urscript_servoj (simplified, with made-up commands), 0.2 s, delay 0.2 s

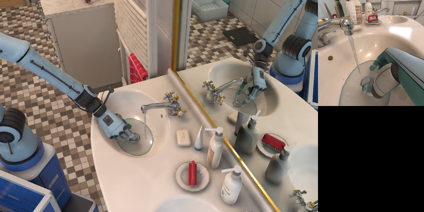R joints 59 -18 39 121 77 -25 -3, 460 -487 789, 44 -37 -82, -64 -76 0, 30, tips 18 22 148, 18 89 149, 7 52 87, -12 50 75, -26 47 68. Camera -301 -926 1822, 66 26 -71, 38 -93 0
servoj([1.0357, -0.3209, 0.6882, 2.1175, 1.3389, -0.4439, -0.0465])
rq_move(188)
set_thumb([0.018, 0.022, 0.148])
set_index([0.018, 0.089, 0.149])
set_middle([0.007, 0.052, 0.087])
set_ring([-0.012, 0.050, 0.075])
set_little([-0.026, 0.047, 0.068])

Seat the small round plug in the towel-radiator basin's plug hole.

servoj([1.1644, -0.2761, 0.3484, 2.2520, 1.6083, -0.3385, -0.4410])
rq_move(153)
set_thumb([0.018, 0.013, 0.148])
set_index([0.018, 0.100, 0.149])
set_middle([0.007, 0.052, 0.088])
set_ring([-0.012, 0.049, 0.078])
set_little([-0.025, 0.047, 0.070])
